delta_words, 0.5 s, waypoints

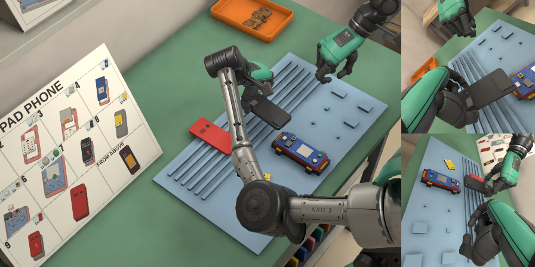R 309 1090 1047, 0 100 0, -91 -1 -42, 6, tips 17 32 106, 18 62 108, 6 43 74, -10 40 66, -21 39 59. L 123 1099 986, 0 100 -1, -68 -1 -73, 30, tips 14 -17 124, 15 -78 125, 6 -45 63, -10 -43 55, -22 -42 51. Base. Camera 1180, -1 78 63, 100 1 0

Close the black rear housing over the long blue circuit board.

R right 0t500500500i500500500m500500500r500500500l500500500 L right 72 down 12 near 77 tipnear 1 ccw 3 tipright 2 close 15t502482497i502518497m500501501r500501500l500500500 B500500500
